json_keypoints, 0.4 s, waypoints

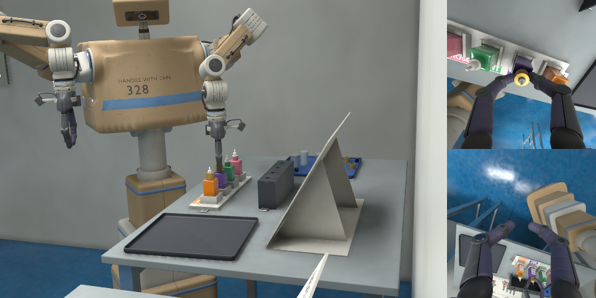R 269 -326 1071, 0 0 -100, -92 40 0, 23, tips 0 -20 146, 0 20 146. L 364 99 951, 0 0 -100, 91 -41 0, 18, tips 0 18 146, 0 -17 146. Base. Camera 1822 -567 1357, -88 41 -21, 43 90 -5
{"right": {"points": [269.1, -326.7, 1191.0, 288.6, -335.1, 1071.0, 249.2, -317.7, 1071.1], "thumb": [0.0, -19.9, 146.4], "index": [0.0, 19.7, 146.2]}, "left": {"points": [363.8, 98.8, 1070.6, 381.3, 91.0, 950.6, 346.3, 106.7, 950.6], "thumb": [0.0, 18.3, 145.6], "index": [0.0, -16.7, 145.7]}, "base": [0.0, 0.0, 0.000]}

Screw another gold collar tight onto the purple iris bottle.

{"right": {"points": [268.7, -327.0, 1190.8, 288.6, -335.1, 1070.9, 249.2, -318.0, 1070.8]}, "left": {"points": [363.6, 99.3, 1069.0, 366.5, 87.7, 948.9, 360.5, 111.3, 949.0], "thumb": [0.0, 4.2, 140.4], "index": [0.0, 4.5, 136.6]}, "base": [0.1, 0.1, -0.001]}
